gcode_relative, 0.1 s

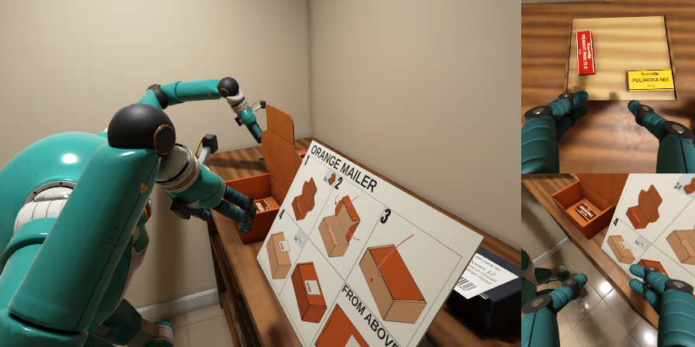R 357 -296 1056, 33 52 -78, 84 -54 0, 60, tips 0 -39 146, 12 38 146, -12 38 146. L 540 401 971, 46 9 -89, 8 -100 -5, 56, tips 0 37 145, 12 -36 146, -12 -36 146. Base. Camera 356 -812 1333, 12 92 -37, 98 -17 -8

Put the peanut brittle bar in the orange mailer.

T1 G91 G1 X0.0 Y0.0 Z0.0 A0.0 B0.0 C0.0 S59.8
T2 G91 G1 X20.4 Y9.5 Z-0.7 A-0.3 B0.1 C0.7 S56.4
